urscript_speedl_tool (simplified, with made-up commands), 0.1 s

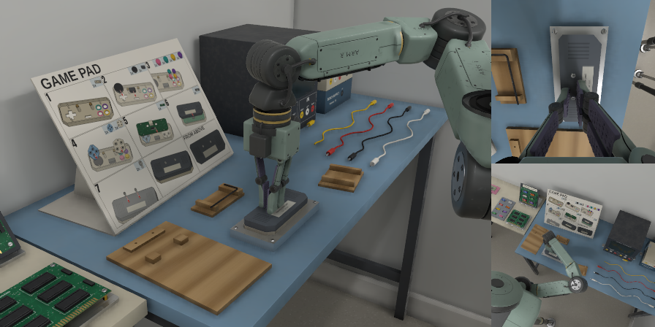R 46 435 820, 0 100 0, 84 0 -54, 11. Base. Camera 487, 0 41 91, 100 0 0

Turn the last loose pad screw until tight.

speedl(in_tool([0.056, -0.006, -0.080, -0.01, -0.01, -0.05]), a=5)
rq_move(147)
set_base([0.000, 0.000, 0.00])
